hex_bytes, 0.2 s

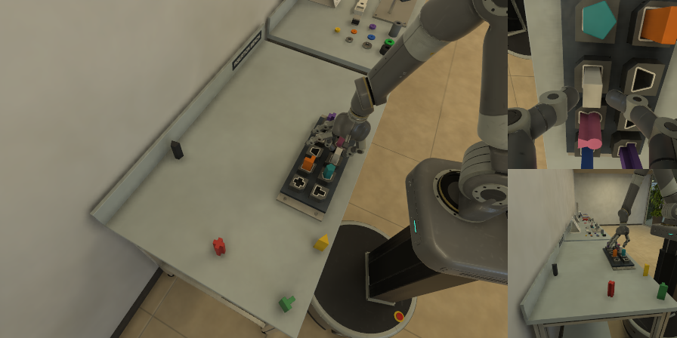R 335 810 588, -1 100 1, -89 -1 46, 30, tips 0 -28 175, 30 109 169, 0 26 178, -30 109 169. Base. Camera 927, 3 85 52, 100 -3 0

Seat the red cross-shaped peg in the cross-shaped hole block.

86C83073A800800800CA780080080080087C7AA80080080080087D79C800800800
